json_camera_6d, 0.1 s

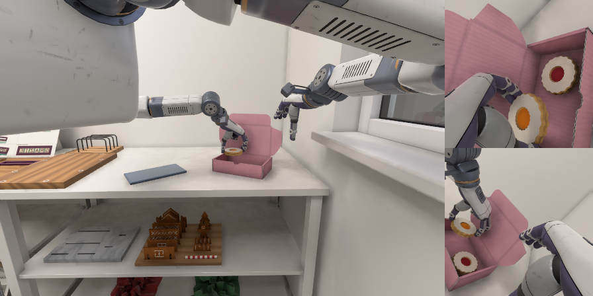R 204 -73 702, -10 75 65, -21 -66 73, 96, tips 15 -12 123, 21 106 124, 4 106 125, -13 107 122, -28 104 102. L 45 5 899, -9 86 50, -94 9 -32, 73, tips 16 -3 125, 24 -91 125, 6 -90 125, -10 -42 57, -22 -41 52. Base. Camera 305, -1 -97 -24
{"right": {"position": [0.204, -0.073, 0.702], "rotation": [-0.973, 0.064, -0.220, -0.207, -0.655, 0.726], "gripper": 0.096, "thumb": [0.015, -0.012, 0.123], "index": [0.021, 0.106, 0.124], "middle": [0.004, 0.106, 0.125], "ring": [-0.013, 0.107, 0.122], "little": [-0.028, 0.104, 0.102]}, "left": {"position": [0.045, 0.005, 0.899], "rotation": [0.316, 0.503, -0.804, -0.945, 0.090, -0.315], "gripper": 0.073, "thumb": [0.016, -0.003, 0.125], "index": [0.024, -0.091, 0.125], "middle": [0.006, -0.090, 0.125], "ring": [-0.010, -0.042, 0.057], "little": [-0.022, -0.041, 0.052]}, "base": [0.000, 0.000, 0.000]}

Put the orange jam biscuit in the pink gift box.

{"right": {"position": [0.205, -0.073, 0.702], "rotation": [-0.973, 0.064, -0.220, -0.207, -0.655, 0.726], "gripper": 0.096, "thumb": [0.015, -0.012, 0.123], "index": [0.021, 0.106, 0.124], "middle": [0.004, 0.106, 0.125], "ring": [-0.013, 0.107, 0.122], "little": [-0.028, 0.104, 0.102]}, "left": {"position": [0.044, 0.025, 0.905], "rotation": [0.316, 0.504, -0.804, -0.945, 0.090, -0.315], "gripper": 0.058, "thumb": [0.015, -0.011, 0.124], "index": [0.023, -0.085, 0.125], "middle": [0.006, -0.087, 0.125], "ring": [-0.010, -0.042, 0.058], "little": [-0.021, -0.040, 0.052]}, "base": [0.000, 0.000, 0.000]}
